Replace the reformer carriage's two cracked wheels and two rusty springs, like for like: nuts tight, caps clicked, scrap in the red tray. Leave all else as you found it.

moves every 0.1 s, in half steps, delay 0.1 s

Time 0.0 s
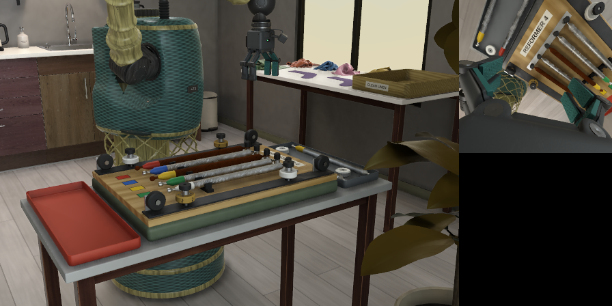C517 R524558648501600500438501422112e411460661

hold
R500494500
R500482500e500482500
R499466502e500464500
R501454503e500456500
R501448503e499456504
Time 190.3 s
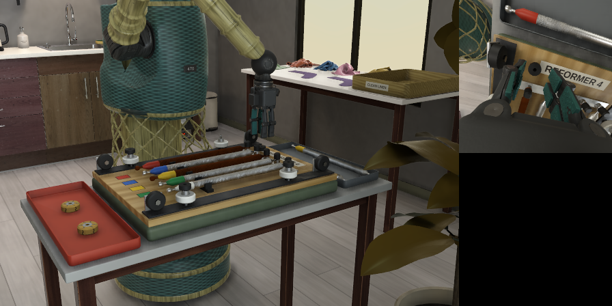C517 R527606663500600500553500415046e443464647

hold
hold
hold
R498514500
R498530500
R498540500
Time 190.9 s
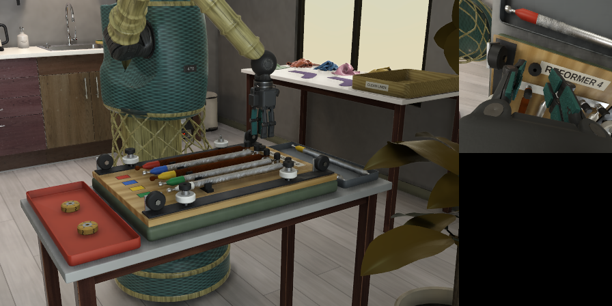C517 R527607663500600500553500415046e444464647

R498542498e519522494
R498540500e519524494
R500532500e515518495
R502516500498498498500
hold
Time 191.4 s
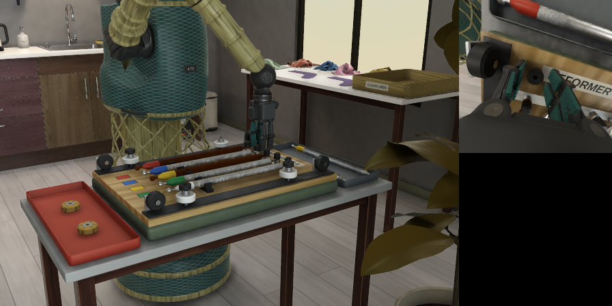C517 R527618663500600500553501415046e449470646

R500498502500500500500
hold
R500500500500500500460
R500500500500500500460
R500500502500500500460
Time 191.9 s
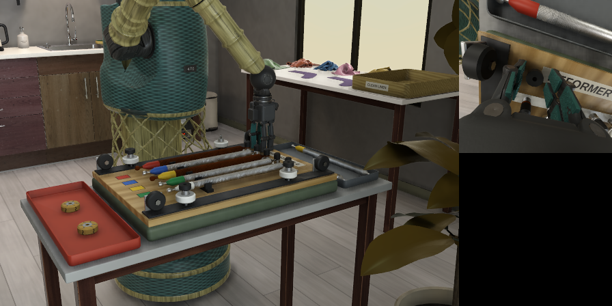C517 R527619663500600500554500416045e450470646

R500500500500500500471
hold
hold
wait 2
R500480502
R498456502
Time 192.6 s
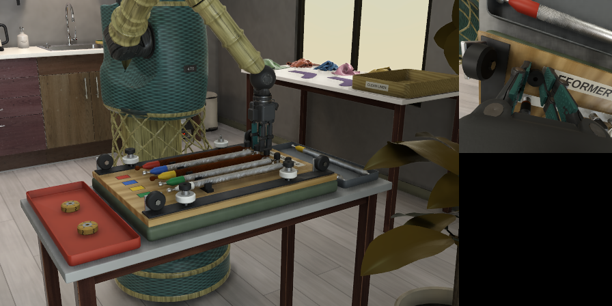C517 R527619663500600500554500416028e449470646

R490432501
R478422500e441458502
R452438499e430462497
R424466499e426466497
R404486499e424468497
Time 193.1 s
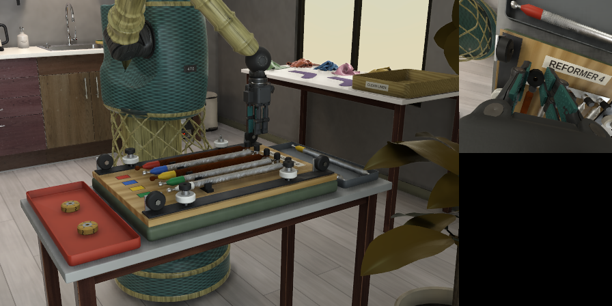C517 R521602663501600500554499416028e437460647

R396496500e424472497
R405498501e432478497
R419502502
R446510501
R472516499
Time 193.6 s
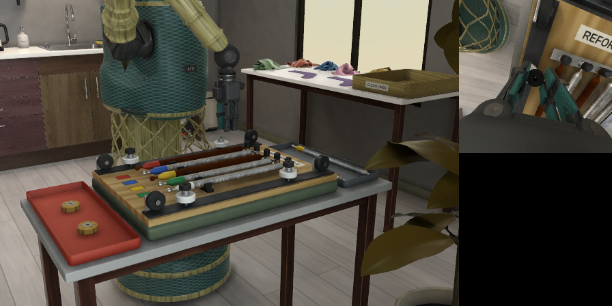C517 R496601663501600500554499416028e417453646

R490512501
hold
hold
R500500500
hold
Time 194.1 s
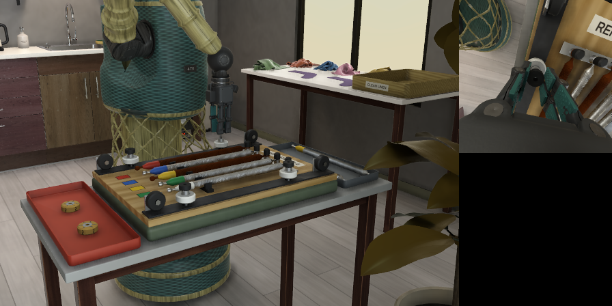C517 R492603663500600500554500416028e417453646

hold
hold
hold
R502500502
R502502502
R500506502
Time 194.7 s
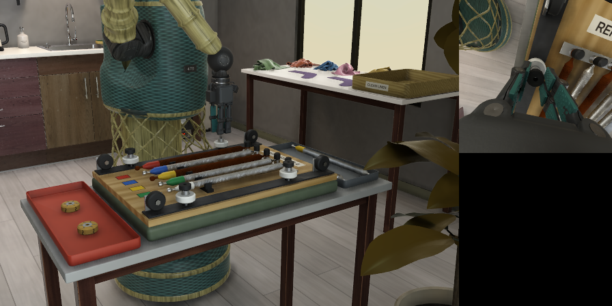C517 R492603663500600500554500416028e417453646

R500508500
R500510500
R500510500
R502512500
R502510502
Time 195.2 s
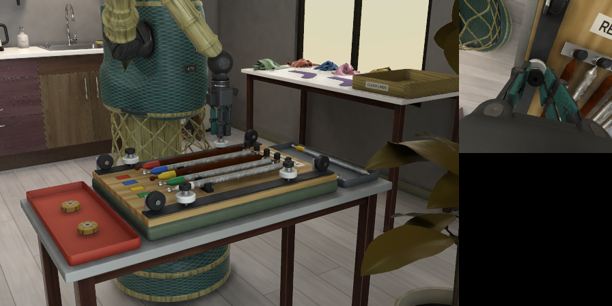C517 R492606663500600500554500416028e419454646

R502508500
R500500500
hold
hold
R502500500
hold
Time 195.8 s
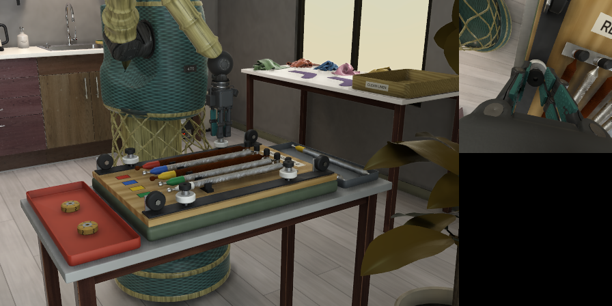C517 R492607663500600500554500416028e420454646

hold
R502502500500542500500
R502502500500586500500
R502502500500600500500e547464549
R502502500500600500500
R502502500500602500500e555466558
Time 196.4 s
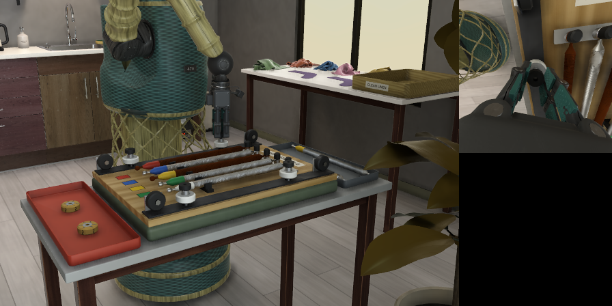C517 R492607663500600500507500400028e427448653

R502502500498602500500
R500502500498602500500e555474558
R500502500500602500500
R500502500498602500500
R500502500498602500500
